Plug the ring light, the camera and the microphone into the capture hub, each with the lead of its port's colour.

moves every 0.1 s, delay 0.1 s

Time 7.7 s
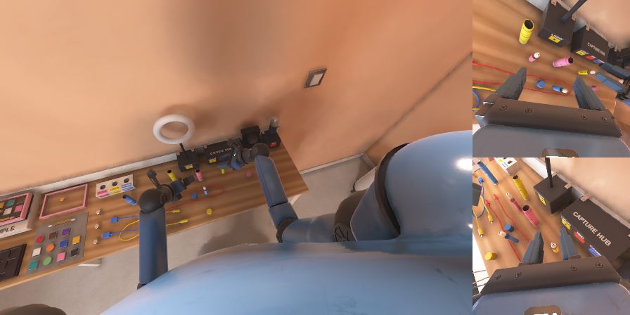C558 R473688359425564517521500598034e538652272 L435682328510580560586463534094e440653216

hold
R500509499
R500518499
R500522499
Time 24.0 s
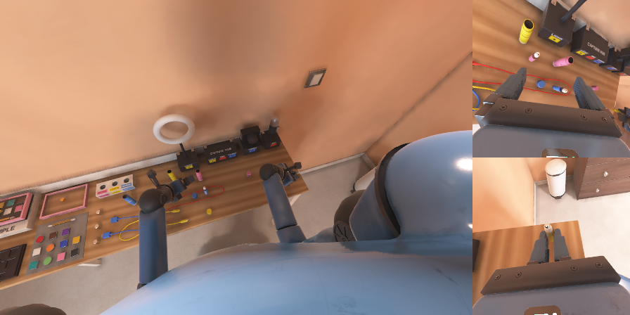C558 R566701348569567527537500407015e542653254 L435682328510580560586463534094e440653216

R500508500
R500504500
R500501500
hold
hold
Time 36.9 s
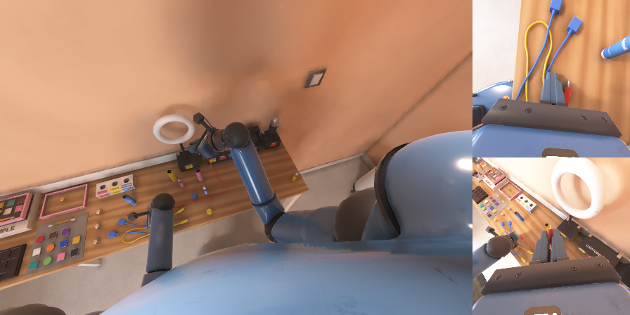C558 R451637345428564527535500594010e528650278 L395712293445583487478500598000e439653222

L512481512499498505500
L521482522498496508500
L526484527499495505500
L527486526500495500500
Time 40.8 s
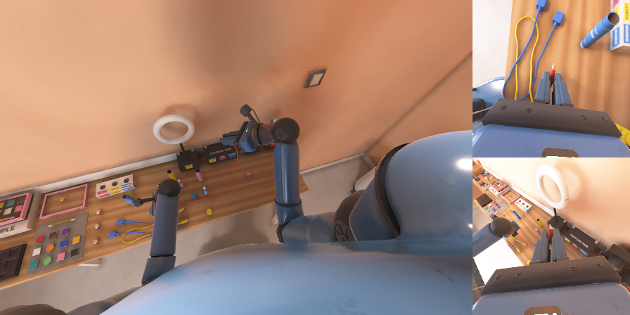C558 R485628348422554531537500593010e539652274 L402702304446583489480500598011e439653231

R547487505501501504500 L529473500500519499500
R541489504501501503500 L532473500500521498500
R536490504501501503500 L532474500500522498500
R532491504501500503500 L532475501500522498500
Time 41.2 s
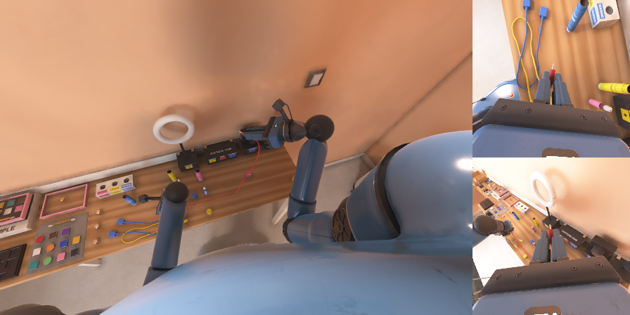C558 R504622350420549534539500592010e543652276 L414690305447584505509500600011e439653224

R530492503501500502500 L532476501499521498500
R528493504501501502500 L533476501499521499500
R528495504501502502500 L534477502499521499500
R528499506501503501500 L534479503499522498500
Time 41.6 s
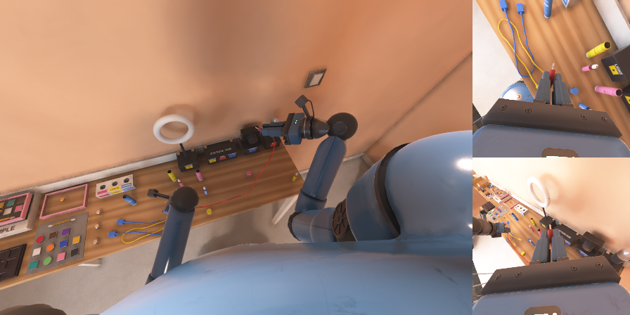C558 R518619352418546535539500592010e548651279 L429679305452585521541500591011e437653219

R528503507500505501500 L534481505499522498500
R529510510500508500500 L533484508500521499500
R529517513500511499500 L534487511500521499500
R529527517498515497500 L533493515500521500500
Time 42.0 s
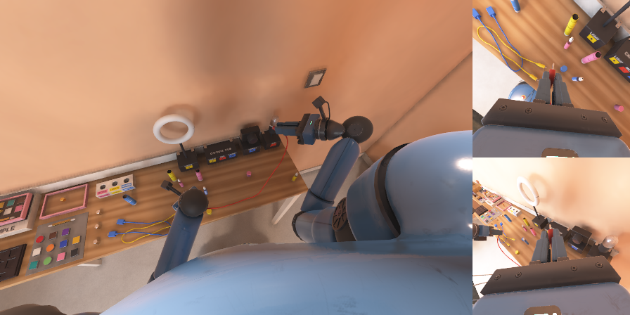C558 R531622356422545543548500588010e551651279 L444672308463586534568500573011e436653220

R528535521497518496500 L530498519500519500500
R524541522497520495500 L524505521501515500500
R520545521496521495500 L518510522502512500500
R517548521495521495500 L515514523502510501500
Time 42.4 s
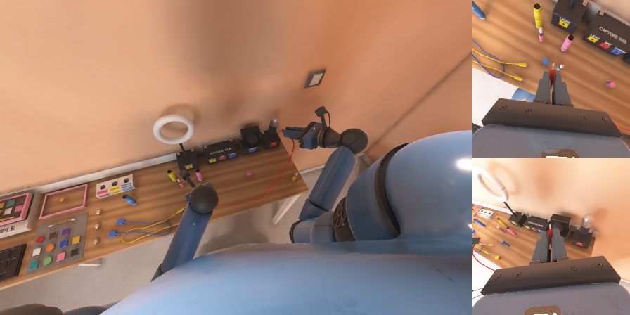C558 R542638365438551560570500572010e548652271 L456672316473586543585500553011e438653225

R514550520495521495500 L514516526502509501500
R512552520495519496500 L515519528502510501500
R510553520495516497500 L516520530503510500500
R507553519496513498500 L517521532503511500500
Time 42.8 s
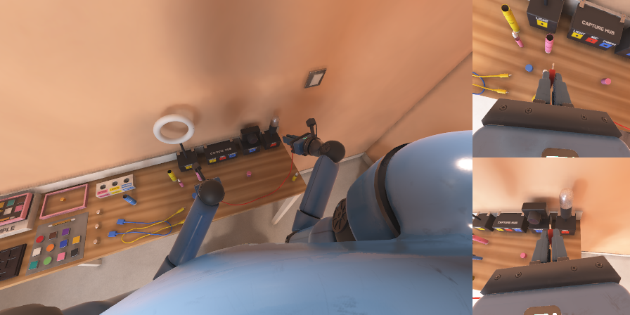C558 R548660374461559570587500549010e543653263 L463680328478584549592501539011e441653230

R504553518497511498500 L518521533503511501500
R502553517498509498500 L519522534503512501500
R501552516498507499500 L519523535503512500500
R499549515498505499500 L518523534503512500500
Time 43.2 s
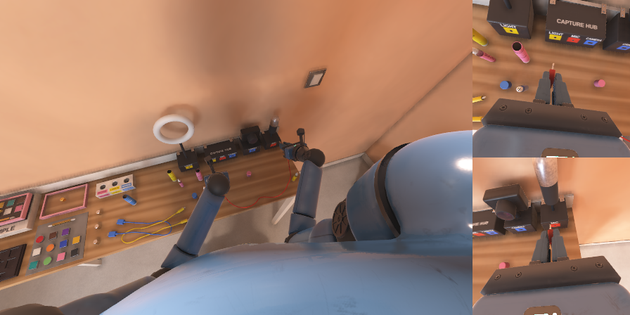C558 R550684382473563573594500535010e543653262 L471690343486582556597501523011e445652238

R497544514499503499500 L517521531503511500500
R497534510500502500500 L513516524503509500500
R498523506 L509511517502506499500
R498510503 L505505508
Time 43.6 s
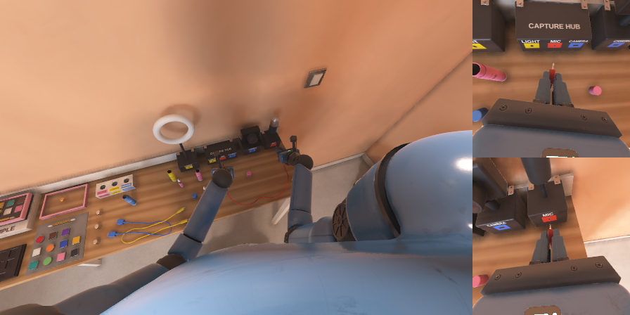C558 R549702386476564573595500531010e543653266 L478698355495580560600500508011e448650246

R499502500 L501500502501501500500
hold
hold
hold
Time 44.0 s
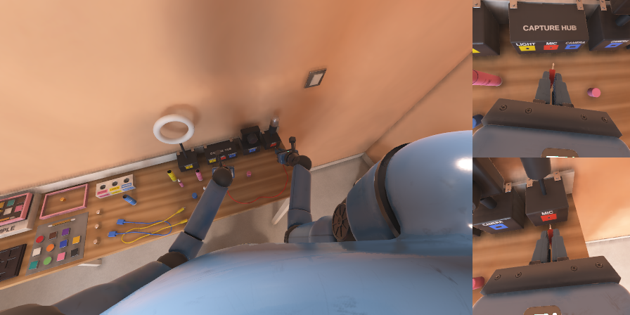C558 R549703387477564573595500531010e544653268 L478699357496579561600500506011e449650248

hold
R498502505
R496504510 L500500499
R497503511
R497501509
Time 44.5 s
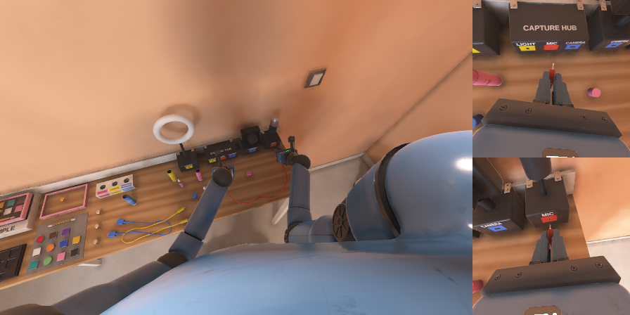C558 R548704389476564573595500531010e544653270 L478699357496579561600500506011e448650248

R497500506
R498500506
R499499506
R498498507
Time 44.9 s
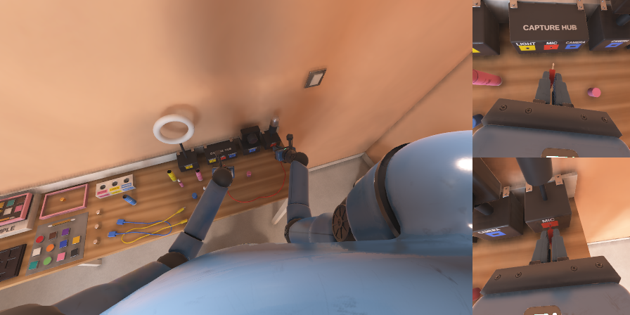C558 R547705393476564573595500531010e545652273 L478699357496579561600500506011e448650248

R498497509
R497497510
R497497511
R497497513
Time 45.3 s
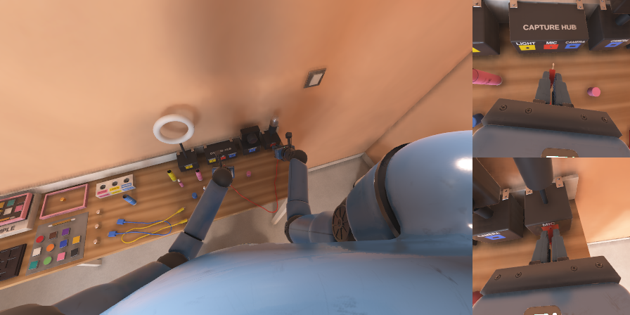C557 R546704395476565572595500531010e545652276 L478699357496579561600500506011e448650248

R496496515
R496496517
hold
R497495514
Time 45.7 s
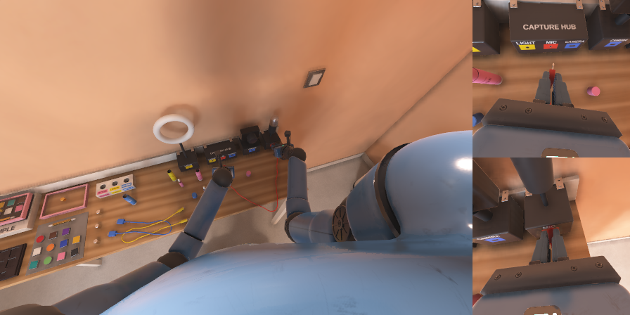C557 R546705397477567571595501531011e545651278 L478699357496579561600500506011e448650249

hold
hold
R498496509
R500497504
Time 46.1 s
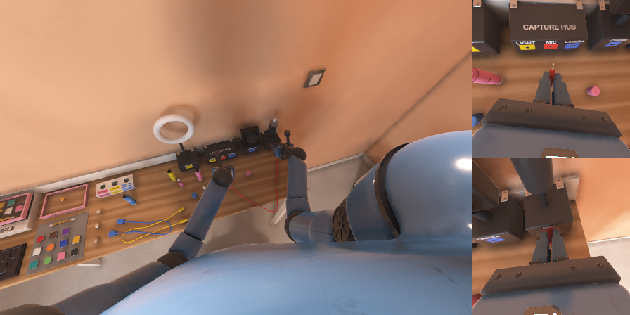C557 R545705397477567571595501531010e544651279 L478699357496579561600500506011e448650249

R501498501
R501499499
R501499498
R501500497
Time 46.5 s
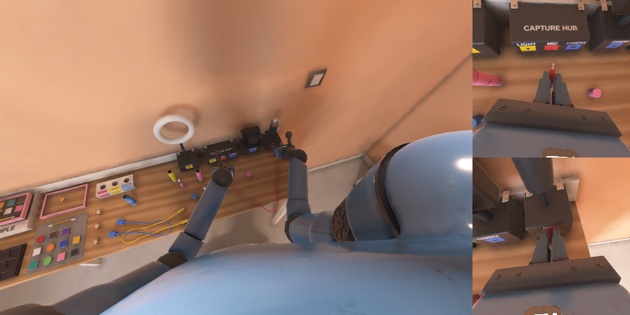C558 R547704395477565572595500531010e545652275 L478699357496579561600500506011e449650247

hold
hold
R500499499500500500500 B500500500
hold
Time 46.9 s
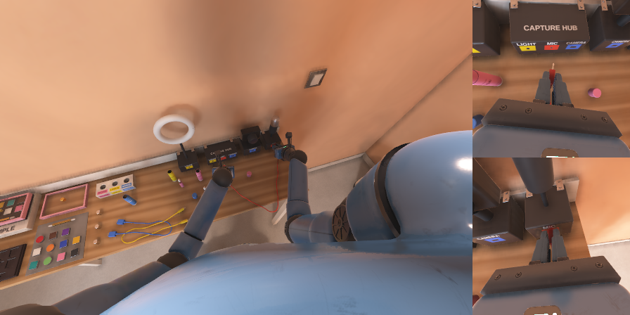C558 R547704395476564573595500531010e545652275 L478699356496579561600500506011e449650247

hold
hold
R500500500
hold
hold
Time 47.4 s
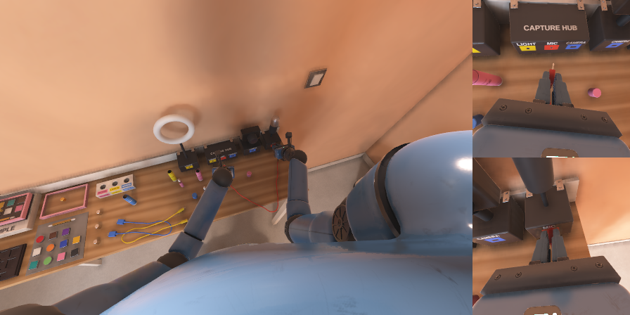C558 R546704396476564573595500531010e545652275 L478699357496579561600500506011e449650248

hold
R500500500500500500516
hold
hold
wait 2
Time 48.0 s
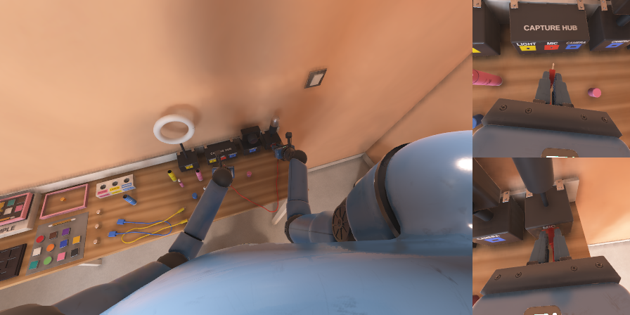C558 R546705396476564573595500531023e545652276 L478699357496579561600500506011e448650248

hold
hold
R500499499
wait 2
R500498499 L500500500500499500500
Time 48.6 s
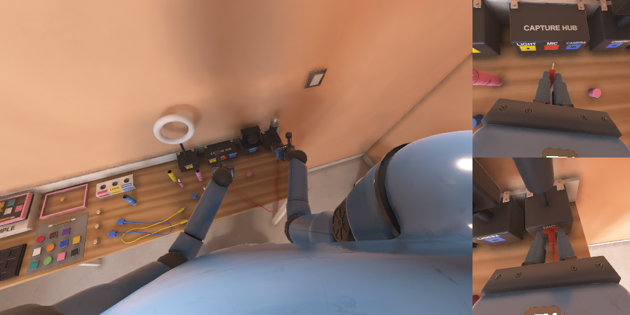C558 R546704395476564573595500531026e545652275 L478699357496579561600500506011e448650248

R502491495 L499500501500497500500
R502485489 L499501503500494500500
R493485481500499500500 L497501505501490500500
R481488474 L496502506501488500500
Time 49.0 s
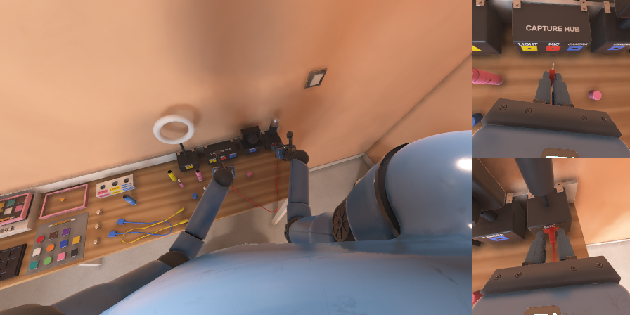C558 R547701393476564573595500531026e544652272 L478699357493579561599500511011e449650249

R474492472500499500500 L500503507497488499500
R473496474500499500500 L504504509493490498500
R479497481500499500500 L505508511494494499500
R486497488 L504511511497497500500
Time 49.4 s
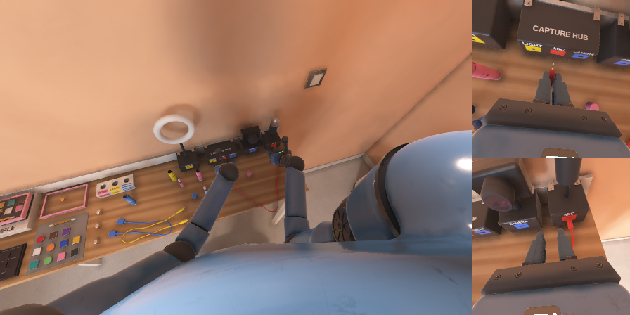C558 R537697382476564573595500532026e542653260 L478701361484582555596500528011e453647257

R494498495 L503507507
R498500498
hold
hold
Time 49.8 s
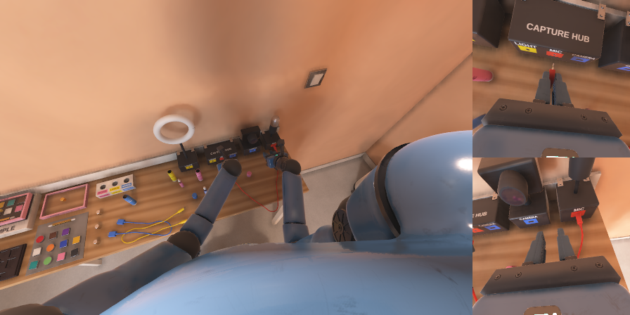C558 R533697378475564573595500533026e541653256 L479704364483583553595500531011e455644261

hold
hold
L498502505
L497504510
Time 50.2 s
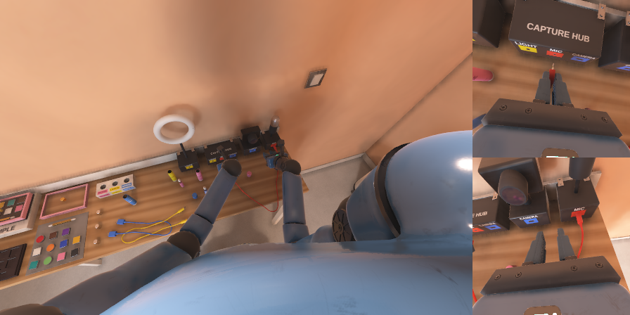C558 R533697378475564573595500533026e541653256 L479704364483583553595500531011e455644261

L497503510
L497502508
L498501506
L498499506
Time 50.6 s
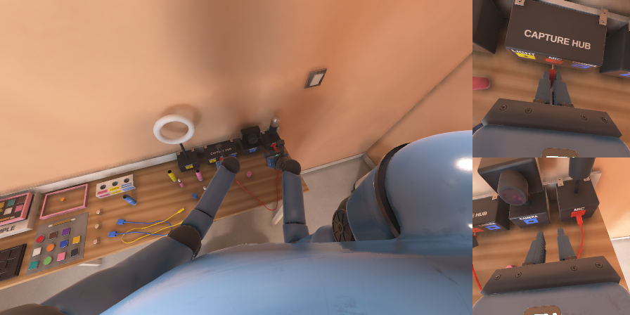C558 R534697378475564573595500533026e541653256 L478706368483583553595500531011e456643265

L498498506
L498498507
L497498508
L497497509
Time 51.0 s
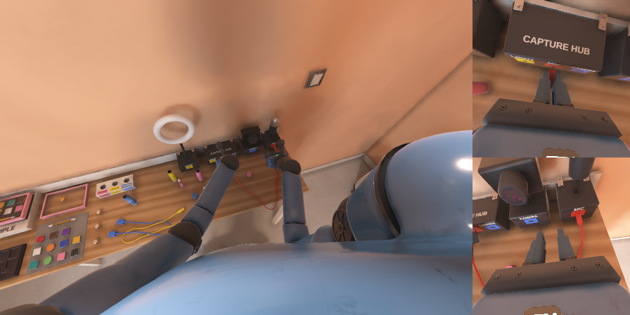C558 R533697378475564573595500533026e541653256 L477705371483584552595500531011e456641267

L497497510501500500500
L496497512
L496496514
L496496514
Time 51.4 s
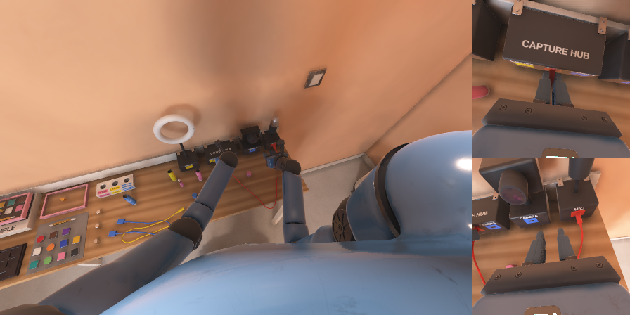C557 R533696378475564573595500533026e541653257 L476705373483585551595500530011e456640271

hold
hold
L496496514
hold
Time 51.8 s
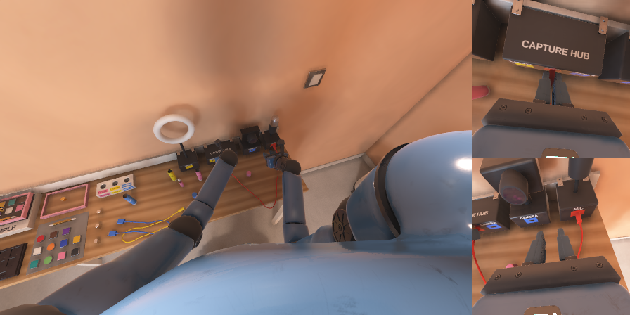C557 R533696379475564573595500533026e541653257 L476705373484585550595501531011e456639272

L496496513
L497497509
L498498504
L500499501
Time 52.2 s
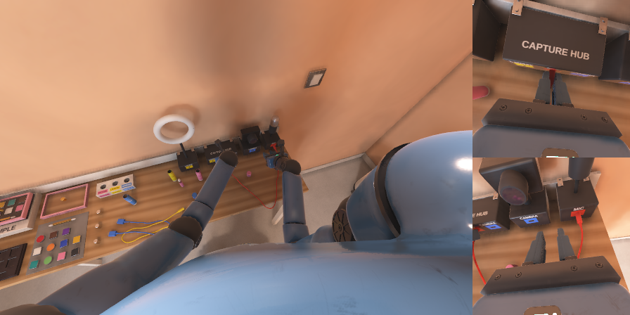C557 R533696378475564573595500533026e541653257 L476705373484585550595500531011e456639271

L500500498
L500501497
L501501497
hold
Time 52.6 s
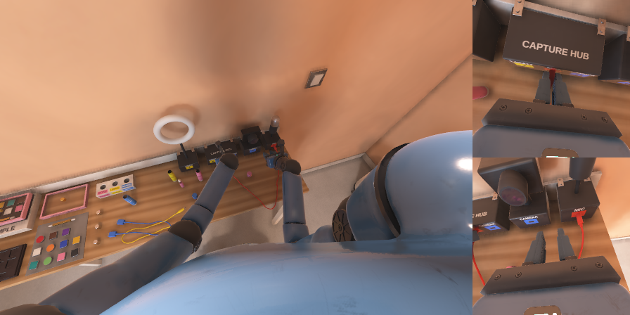C558 R534697378475564573595500533026e541653256 L477705372483583553595500531011e456641268

hold
L500499499500500500500 B500500500
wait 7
L500500500500500500515
hold
hold
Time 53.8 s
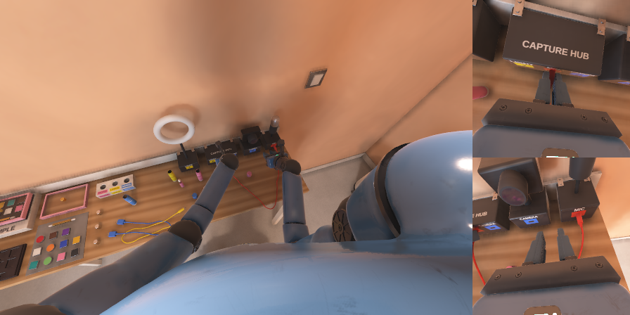C558 R533697378475564573595500533026e541653256 L477705372483583553595500531011e457641268

L500499500
hold
R500499500
hold
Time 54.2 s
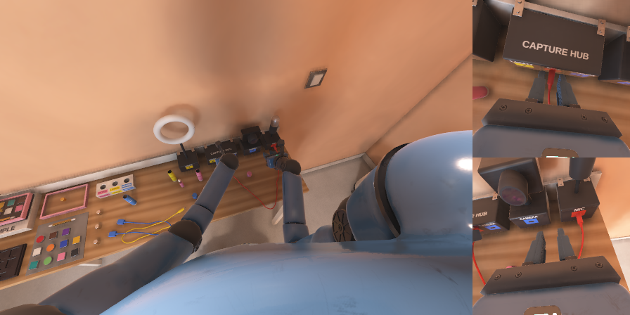C558 R534697378475564573595500533026e541653256 L477705372483583553595500531026e456641268

hold
L500499499500500500516
L501493495
L502486490
L496481482503500501500
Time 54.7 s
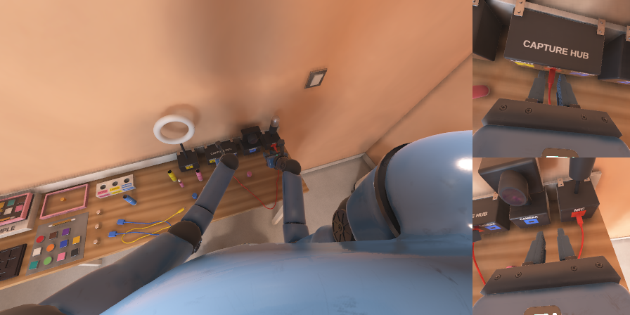C558 R534696378475564573595500533026e541653256 L477704371483583553595500531026e456641267

L487477475507500502500
L480476470510499503500
L475476467512499504500
L471479466512499504500
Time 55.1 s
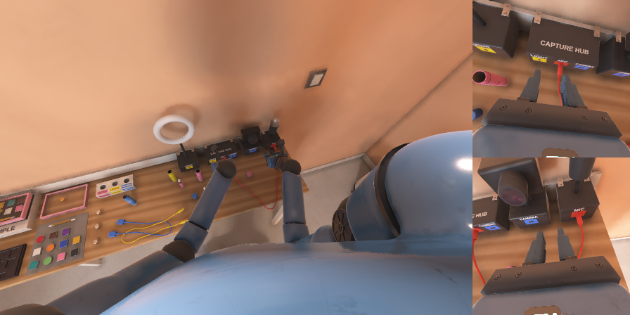C558 R533696378475564573594500533026e541653256 L472694361481577560595500531042e451648252

L469482467510499504500
L466487469508500503500
L463492470505500502500
L460498471503500501500
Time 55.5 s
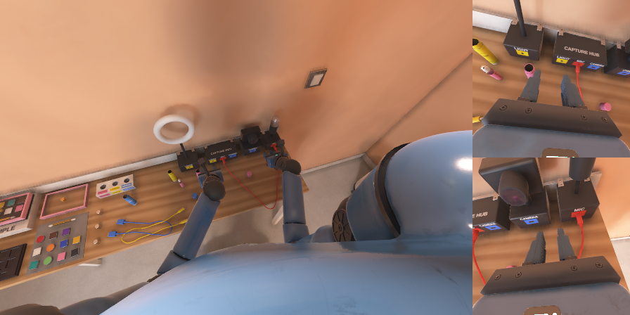C558 R534696378475564573594500533026e541653256 L459687346477567571595500531042e441653231

L461504472
L470512473
L482518475500501500500
L493518482
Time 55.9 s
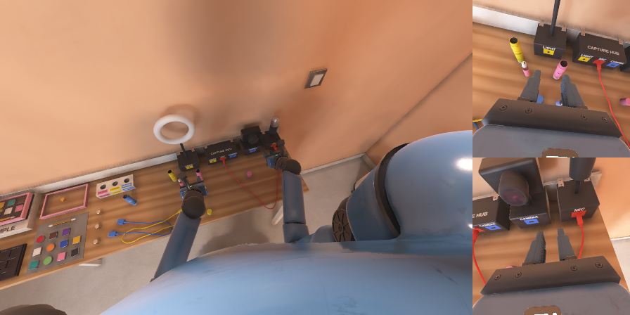C558 R534696378475564573594500533026e541653256 L443688334477565573595500531042e436652214

L500514490
L502508495
hold
L500500500
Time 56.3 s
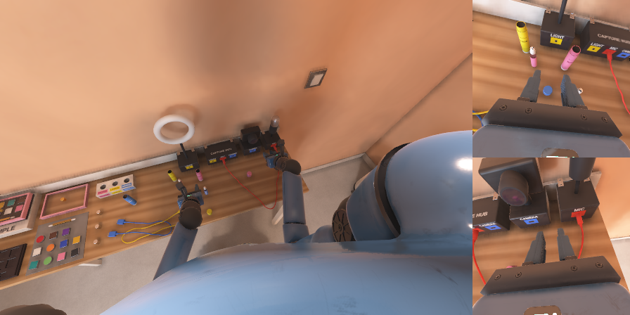C558 R533696378475564573595500533026e541653256 L442694328477565573595500530042e434651208

hold
L500501500
L500508500
L501516500
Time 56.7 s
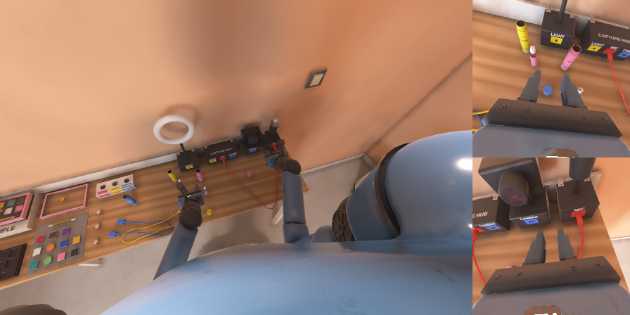C558 R534696378475564573595500533026e541653256 L442695328477565573595499530042e434651209

L501521500
L501523500
L500520500
L500517500
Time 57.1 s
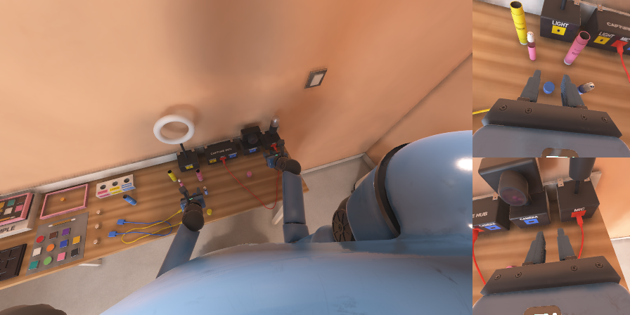C558 R534696378475564573595500533026e541653256 L442705328477565573595500530042e434652210

L500514500
L501512499
L501507499
L500502500
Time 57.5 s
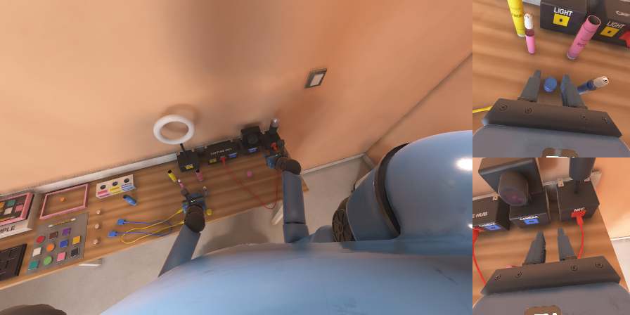C558 R534696378475564573595500533026e541653256 L442711328477565573595500530042e435652211

hold
L500500500
L500500500500500500497
hold
hold
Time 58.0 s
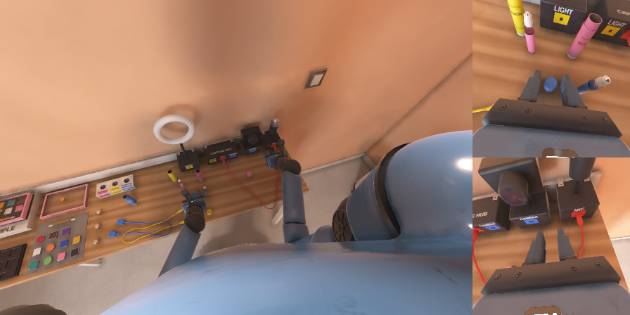C558 R534696378475564573595500533026e541653256 L442711328477565573595500530041e435652211

L500500500500500500497
hold
L500499500500500500497
hold
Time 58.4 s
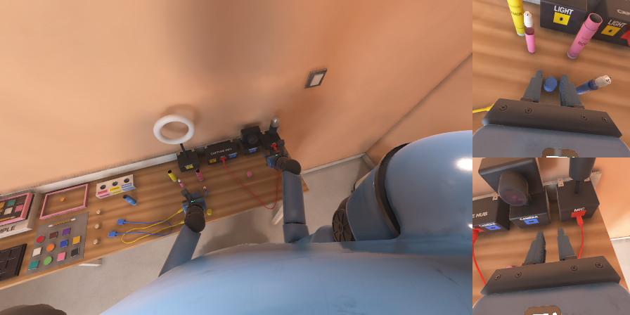C558 R534696378475564573595500533026e541653256 L442711328477565573595500530033e435652211

L500500500500500500497
hold
L500500500500500500497
hold
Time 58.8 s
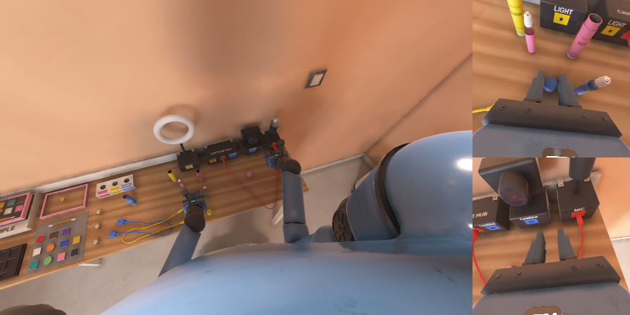C558 R534696378475564573595500533026e541653256 L442711328477565573595500530027e435652211

L500499500500500500497
hold
L500500499500500500497
hold
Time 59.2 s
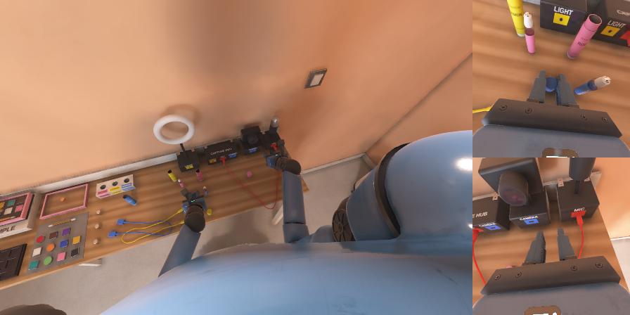C558 R534696378475564573595500533026e541653256 L442711328477565573595500530024e435652211

hold
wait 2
L497494500
L492490499
L483492497
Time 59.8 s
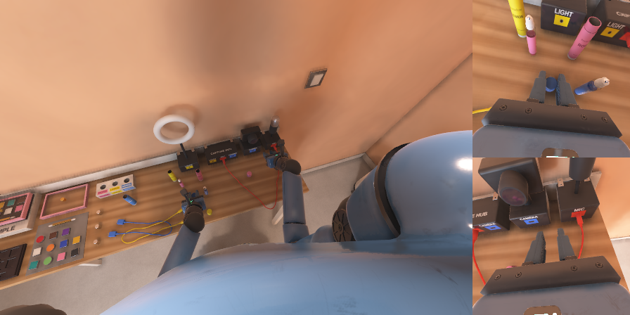C558 R534696378475564573595500533026e541653256 L441709328477565573595500530023e435652211

L477497496
L481502497
L488505498
L494507499
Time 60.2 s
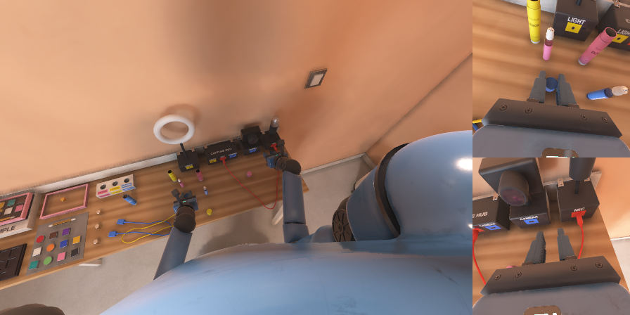C558 R534696378475564573595500533026e541653256 L433709327477565573595499530023e436651207

L498507500
L500504500
hold
hold
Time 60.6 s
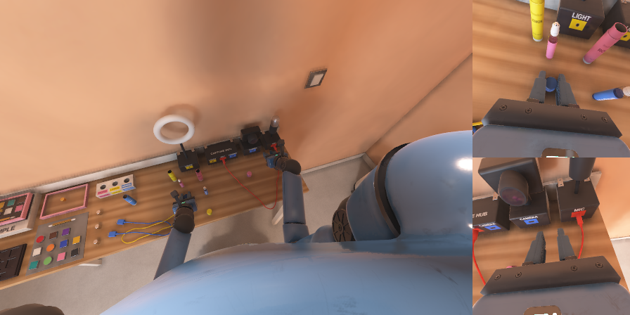C558 R534696378475564573595500533026e541653256 L432711327477565573595500530023e437651207

L500501500500500500518
hold
hold
hold
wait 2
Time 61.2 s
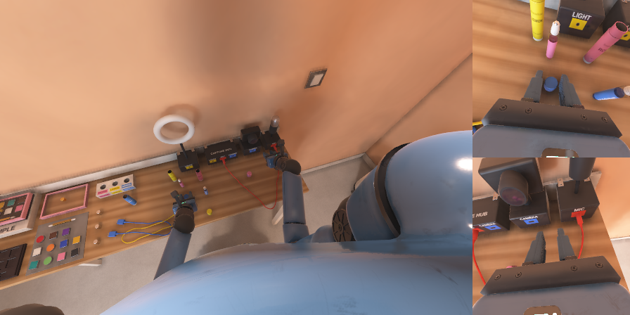C558 R534696378475564573595500533026e541653256 L432711327477565573595500530041e437651207

hold
hold
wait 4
R492499493500496500516 L500493500
R483497486500491500500 L500487500
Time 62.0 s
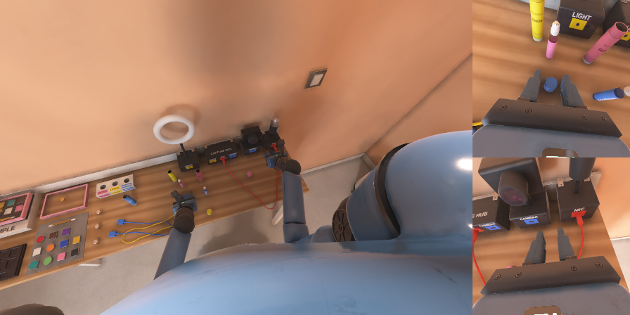C558 R534696378475564573595500533026e541653256 L432711327477565573595500530041e437651208

R472495478500485500500 L500481499
R463493471500479500500 L499476498500499500500
R457492466500476500500 L492476494500494500500
R455493464500475500500 L481480488500488501500
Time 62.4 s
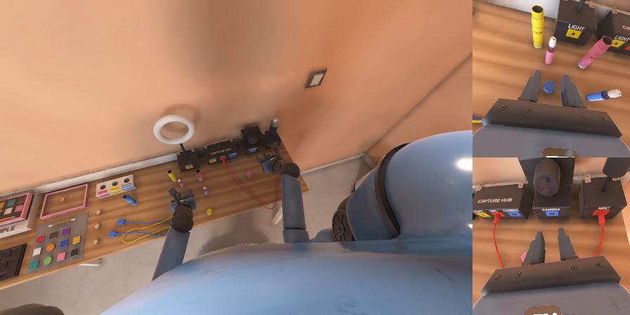C558 R522695369460564565585500552036e541653251 L432703326477565573595499531041e436651206

R456493465500475501500 L468486478500480500500
R458493465500476501500 L458491470500474500500
R459492464500476500500 L453495467501471501500
R459493462500476500500 L453497466500471501500
